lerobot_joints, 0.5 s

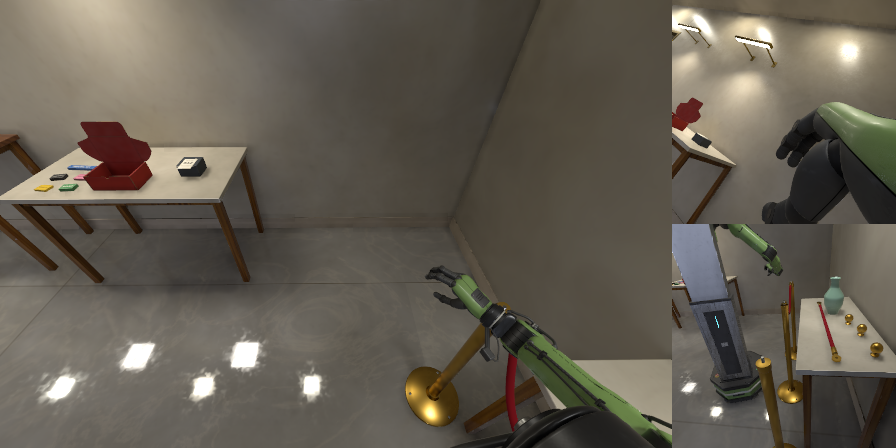R joints -18 49 74 45 46, 459 -411 1011, 76 30 -57, 53 21 82, 48, tips 14 15 124, 24 78 125, 6 78 125, -10 40 66. Torso joints 865. Base. Camera 132 -24 1627, 71 -21 -67, -28 -96 0
{"j1.pos": -17.9, "j2.pos": 48.7, "j3.pos": 74.0, "j4.pos": 45.1, "j5.pos": 45.6, "grip.pos": 50, "thumb_x.pos": 14.5, "thumb_y.pos": 15.4, "thumb_z.pos": 123.9, "index_x.pos": 23.7, "index_y.pos": 78.2, "index_z.pos": 125.1, "middle_x.pos": 6.3, "middle_y.pos": 78.2, "middle_z.pos": 125.3, "ring_x.pos": -9.9, "ring_y.pos": 40.2, "ring_z.pos": 65.5, "t1.pos": 865.5, "forward.pos": 0.0, "left.pos": 0.0, "turn_left.pos": 0.0}

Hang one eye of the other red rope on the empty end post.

{"j1.pos": -18.0, "j2.pos": 48.6, "j3.pos": 74.0, "j4.pos": 45.1, "j5.pos": 45.5, "grip.pos": 50, "thumb_x.pos": 14.6, "thumb_y.pos": 14.8, "thumb_z.pos": 124.2, "index_x.pos": 23.7, "index_y.pos": 77.9, "index_z.pos": 125.1, "middle_x.pos": 6.5, "middle_y.pos": 78.7, "middle_z.pos": 125.0, "ring_x.pos": -9.9, "ring_y.pos": 40.2, "ring_z.pos": 65.6, "t1.pos": 865.5, "forward.pos": -150.3, "left.pos": -0.2, "turn_left.pos": 0.2}
